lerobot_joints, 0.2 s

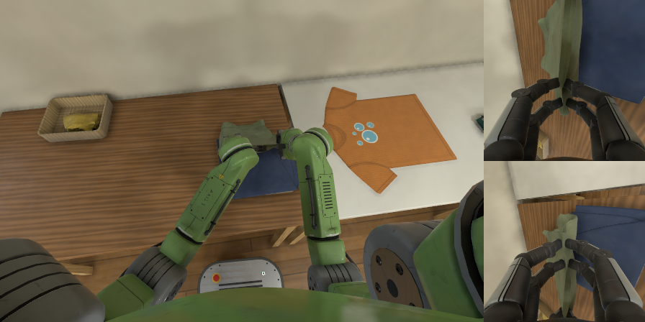R joints 0 -26 37 99 29 -89 -158, 519 -189 169, 57 4 -82, -82 -5 -58, 0, tips 18 -8 146, 18 8 146, -18 12 145, -18 -6 144. L joints -38 -21 51 76 5 -94 69, 506 -12 170, 57 4 -82, -82 -5 -57, 0, tips 18 4 145, 18 -12 145, -18 -7 145, -18 9 145. Torso joints 829. Base. Head -5 62. Camera 98 -7 856, 47 -4 -88, -9 -100 0
{"right_j1.pos": 0.3, "right_j2.pos": -26.1, "right_j3.pos": 36.8, "right_j4.pos": 99.3, "right_j5.pos": 28.7, "right_j6.pos": -89.0, "right_j7.pos": -157.7, "right_grip.pos": 0, "right_thumb_x.pos": 18.3, "right_thumb_y.pos": -8.3, "right_thumb_z.pos": 146.2, "right_index_x.pos": 18.4, "right_index_y.pos": 7.9, "right_index_z.pos": 145.6, "right_middle_x.pos": -18.4, "right_middle_y.pos": 11.6, "right_middle_z.pos": 144.5, "right_ring_x.pos": -18.4, "right_ring_y.pos": -5.5, "right_ring_z.pos": 143.6, "left_j1.pos": -38.0, "left_j2.pos": -21.4, "left_j3.pos": 50.6, "left_j4.pos": 76.3, "left_j5.pos": 5.3, "left_j6.pos": -94.5, "left_j7.pos": 69.1, "left_grip.pos": 0, "left_thumb_x.pos": 18.2, "left_thumb_y.pos": 4.3, "left_thumb_z.pos": 144.6, "left_index_x.pos": 18.4, "left_index_y.pos": -12.1, "left_index_z.pos": 145.3, "left_middle_x.pos": -18.4, "left_middle_y.pos": -7.1, "left_middle_z.pos": 145.5, "left_ring_x.pos": -18.4, "left_ring_y.pos": 9.2, "left_ring_z.pos": 145.1, "t1.pos": 828.7, "forward.pos": 0.0, "left.pos": 0.0, "turn_left.pos": 0.0, "pan.pos": -5.1, "tilt.pos": 62.0}

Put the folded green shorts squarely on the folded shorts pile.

{"right_j1.pos": 0.4, "right_j2.pos": -28.8, "right_j3.pos": 35.9, "right_j4.pos": 101.3, "right_j5.pos": 28.0, "right_j6.pos": -86.8, "right_j7.pos": -158.8, "right_grip.pos": 0, "right_thumb_x.pos": 18.3, "right_thumb_y.pos": 18.5, "right_thumb_z.pos": 129.8, "right_index_x.pos": 18.4, "right_index_y.pos": -29.5, "right_index_z.pos": 120.0, "right_middle_x.pos": -18.4, "right_middle_y.pos": -21.4, "right_middle_z.pos": 124.0, "right_ring_x.pos": -18.4, "right_ring_y.pos": 25.9, "right_ring_z.pos": 122.9, "left_j1.pos": -39.7, "left_j2.pos": -23.8, "left_j3.pos": 50.3, "left_j4.pos": 77.9, "left_j5.pos": 3.9, "left_j6.pos": -93.5, "left_j7.pos": 70.8, "left_grip.pos": 0, "left_thumb_x.pos": 18.3, "left_thumb_y.pos": -18.4, "left_thumb_z.pos": 130.3, "left_index_x.pos": 18.4, "left_index_y.pos": 22.8, "left_index_z.pos": 123.5, "left_middle_x.pos": -18.4, "left_middle_y.pos": 28.6, "left_middle_z.pos": 121.0, "left_ring_x.pos": -18.4, "left_ring_y.pos": -26.3, "left_ring_z.pos": 121.5, "t1.pos": 828.8, "forward.pos": 0.0, "left.pos": 0.0, "turn_left.pos": 0.0, "pan.pos": -5.1, "tilt.pos": 62.0}
